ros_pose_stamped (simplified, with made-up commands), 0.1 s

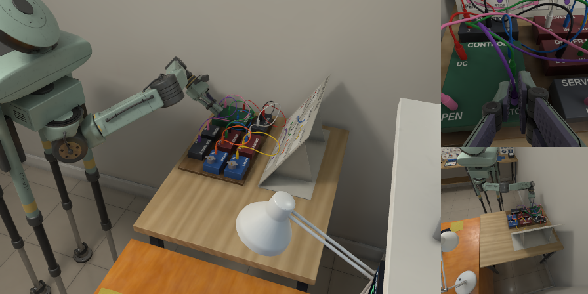R 412 601 81, 79 8 -61, 11 -99 2, 8. Base. Camera 1243 -664 1059, -43 66 -61, 84 54 0
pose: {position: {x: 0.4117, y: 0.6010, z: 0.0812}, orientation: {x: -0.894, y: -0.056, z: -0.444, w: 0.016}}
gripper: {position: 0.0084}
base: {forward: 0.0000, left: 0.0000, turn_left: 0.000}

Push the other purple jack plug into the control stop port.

pose: {position: {x: 0.4122, y: 0.6024, z: 0.0728}, orientation: {x: -0.897, y: -0.058, z: -0.438, w: 0.017}}
gripper: {position: 0.0000}
